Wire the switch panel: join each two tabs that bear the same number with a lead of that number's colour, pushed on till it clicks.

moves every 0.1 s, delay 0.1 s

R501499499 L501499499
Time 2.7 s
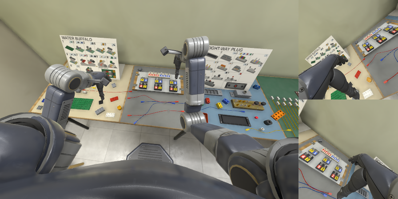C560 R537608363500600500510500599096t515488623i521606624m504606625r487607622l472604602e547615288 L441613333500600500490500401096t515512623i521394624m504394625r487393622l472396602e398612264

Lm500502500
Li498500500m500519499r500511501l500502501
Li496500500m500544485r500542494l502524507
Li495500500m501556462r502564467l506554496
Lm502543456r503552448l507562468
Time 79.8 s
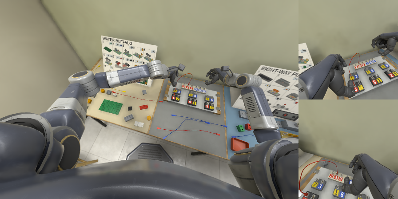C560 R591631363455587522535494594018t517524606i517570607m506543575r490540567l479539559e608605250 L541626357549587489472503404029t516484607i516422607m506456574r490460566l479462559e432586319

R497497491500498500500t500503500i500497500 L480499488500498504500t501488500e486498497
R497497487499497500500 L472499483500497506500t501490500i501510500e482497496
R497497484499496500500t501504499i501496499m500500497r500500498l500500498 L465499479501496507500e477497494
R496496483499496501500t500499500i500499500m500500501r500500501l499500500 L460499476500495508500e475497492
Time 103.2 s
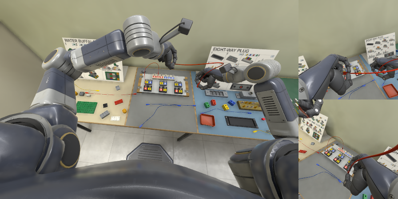C560 R562607334465593490485505599000t517534606i520555608m506545563r490543556l478542551e616594250 L524581339552585494489500401000t517463606i523449608m507455563r490457556l478458551e424565323

R502452499499500490500e513456526 L504539498499500488500e485545480
R500451499499500489500e509452528 L507539498499500490500e492542480
R499452500498499489500e505450528 L510539498499500491500e497539480
R498455500498499489500e500452525 L511537497500500493500e500534481
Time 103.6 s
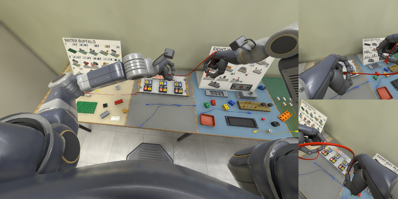C560 R564583334482597487486510598000t517534606i520555608m506545563r490543556l478542551e622569263 L528600338567574492489500401000t517463606i523449608m507455563r490457556l478458551e417589313

R497460499499499490500e497457521 L510533497500500494500e502528482
R497467499499499492500 L509527498499500495500e502523485
R498473499499500494500 L507521498499500496500e502518488
R498481499499500495500 L504515499500499497500e502512491
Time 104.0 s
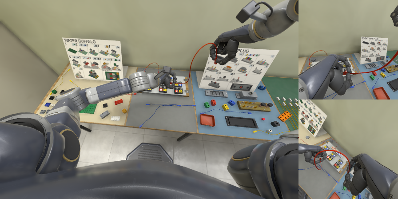C560 R563569334493599486486513598000t517534606i520555608m506545563r490543556l478542551e621556269 L532611338572569491489500401000t517463606i523449608m507455563r490457556l478458551e417598307

R498488499500500497500 L503509499t501494497i497506496
R499494499 L501504499500500499500t500498499i498502499
R500498499500500499500 Lt500501500i501500500
Lt501502500i504498500
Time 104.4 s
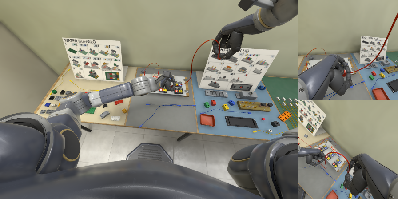C560 R563565334497599485487514598000t517534606i520555608m506545563r490543556l478542551e620550272 L534615338574567492489500401000t517463606i521448608m507455563r490457556l478458551e418602304

Lt500504501i503497500
Lt500505500i502493500m500500501r500501501l500500501
Lt500509500i499487500m500501505r500502504l500501504
Lt500507501i496488500m500502507r500501503l501503504
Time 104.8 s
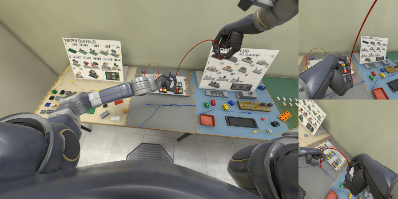C560 R563565334498599485487514598000t517534606i520555608m506545563r490543556l478542551e620549272 L534615338574567492489500401005t517469606i524441608m507456564r490458557l478459552e418602304

Lt500504500i494492500m500502508r500502506l500501504
Li496497500m499500506r500500504
Li497500499m499499504r500500504l500500502
Rt502507497i500492495 L496500500501500501500r500500503
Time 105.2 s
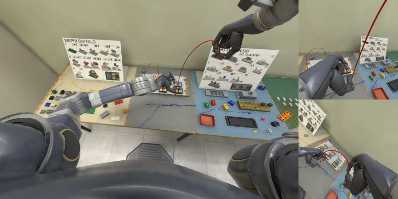C560 R563565334498599485487514598000t517534606i520555608m506545563r490543556l478542551e620549272 L534615338574567492489500401012t517473607i519433608m506457572r490459562l478460556e418602304

L492499500501500503500r500500502l501500502
L486499500501500505500i499500500m500500501r500500502
L481499501501500507500r500500502l500500502
L477499501501500508500r500501501
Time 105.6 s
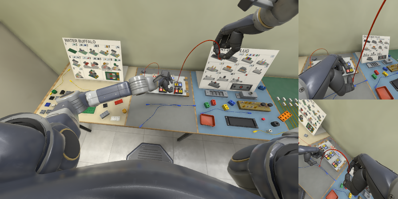C560 R563565334498599485487514598000t518534606i519555608m506545563r490543556l478542551e620549272 L529615338570571493489500401012t517473607i518434607m506457574r490459565l479460558e416601304

L474499501501500509500e484482504
L472499502501500510500l501500501
L473499502501500510500
R499499499 L476499501500500509500
